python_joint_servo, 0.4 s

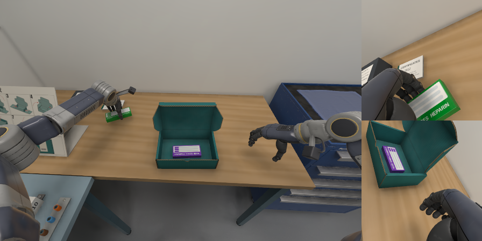R joints 85 69 -75 108 89 -75 -24, 424 -300 130, 0 1 -100, 75 67 0, 73, tips 15 3 125, 21 91 125, 4 91 126, -12 91 122, -27 89 109. L joints 35 82 -91 54 56 -58 50, 703 311 64, 0 0 -100, -93 -37 0, 51, tips 15 -12 125, 21 -77 125, 4 -77 125, -13 -78 122, -27 -73 109. Torso joints 582. Base. Camera 117 -1 586, 71 0 -70, -1 -100 0
right.servo_j([1.491, 1.210, -1.313, 1.891, 1.554, -1.316, -0.413])
right.gripper.move(0.073)
right.move_thumb(0.015, 0.003, 0.125)
right.move_index(0.021, 0.091, 0.125)
right.move_middle(0.004, 0.091, 0.126)
right.move_ring(-0.012, 0.091, 0.122)
right.move_little(-0.027, 0.089, 0.109)
left.servo_j([0.616, 1.428, -1.584, 0.934, 0.983, -1.005, 0.871])
left.gripper.move(0.051)
left.move_thumb(0.015, -0.012, 0.125)
left.move_index(0.021, -0.077, 0.125)
left.move_middle(0.004, -0.077, 0.125)
left.move_ring(-0.013, -0.078, 0.122)
left.move_little(-0.027, -0.073, 0.109)
torso.move(0.582)
base.move(0.000, 0.000, 0.000)

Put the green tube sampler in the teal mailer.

right.move_thumb(0.015, 0.002, 0.124)
right.move_index(0.021, 0.092, 0.125)
right.move_little(-0.028, 0.092, 0.108)
left.servo_j([0.810, 1.486, -1.604, 1.425, 0.938, -1.150, 1.046])
left.gripper.move(0.036)
left.move_thumb(0.015, -0.026, 0.123)
left.move_index(0.021, -0.071, 0.124)
left.move_middle(0.005, -0.072, 0.124)
left.move_ring(-0.012, -0.075, 0.121)
